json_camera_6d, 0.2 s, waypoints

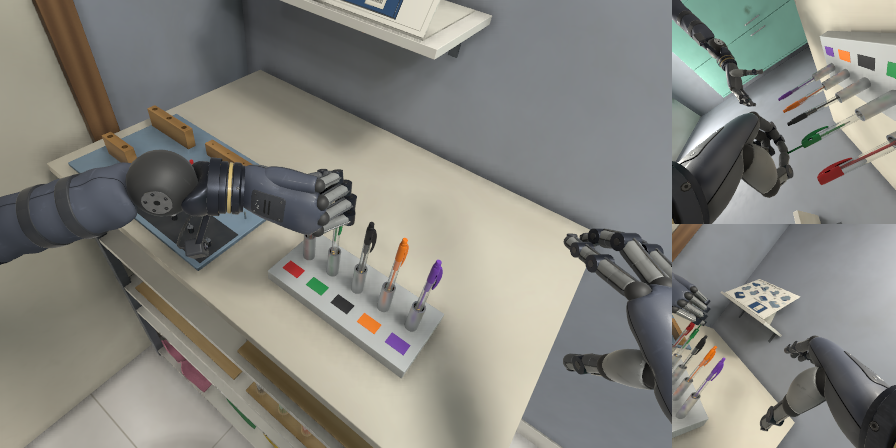R 232 76 385, -10 -7 99, 1 -100 -6, 96, tips 15 -12 123, 21 106 124, 4 106 125, -13 107 122, -28 104 102. L 13 -44 528, 70 -35 62, -69 -56 46, 0, tips 17 -38 106, 20 -51 108, 7 -44 70, -9 -41 62, -21 -40 56. Base. Camera 553, 8 -68 -72
{"right": {"position": [0.232, 0.076, 0.385], "rotation": [-0.994, -0.007, -0.106, 0.014, -0.998, -0.065], "gripper": 0.096, "thumb": [0.015, -0.012, 0.123], "index": [0.021, 0.106, 0.124], "middle": [0.004, 0.106, 0.125], "ring": [-0.013, 0.107, 0.122], "little": [-0.028, 0.104, 0.102]}, "left": {"position": [0.013, -0.044, 0.528], "rotation": [-0.188, 0.750, 0.634, -0.692, -0.559, 0.457], "gripper": 0.000, "thumb": [0.017, -0.038, 0.106], "index": [0.020, -0.051, 0.108], "middle": [0.007, -0.044, 0.070], "ring": [-0.009, -0.041, 0.062], "little": [-0.021, -0.040, 0.056]}, "base": [0.000, 0.000, 0.000]}

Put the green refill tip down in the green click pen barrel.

{"right": {"position": [0.232, 0.076, 0.385], "rotation": [-0.994, -0.007, -0.105, 0.014, -0.998, -0.065], "gripper": 0.096, "thumb": [0.015, -0.012, 0.123], "index": [0.021, 0.106, 0.124], "middle": [0.004, 0.106, 0.125], "ring": [-0.013, 0.107, 0.122], "little": [-0.028, 0.104, 0.102]}, "left": {"position": [0.013, -0.039, 0.534], "rotation": [-0.188, 0.751, 0.633, -0.692, -0.559, 0.457], "gripper": 0.000, "thumb": [0.017, -0.040, 0.105], "index": [0.020, -0.049, 0.106], "middle": [0.007, -0.044, 0.070], "ring": [-0.010, -0.041, 0.063], "little": [-0.021, -0.039, 0.056]}, "base": [0.000, 0.000, 0.000]}
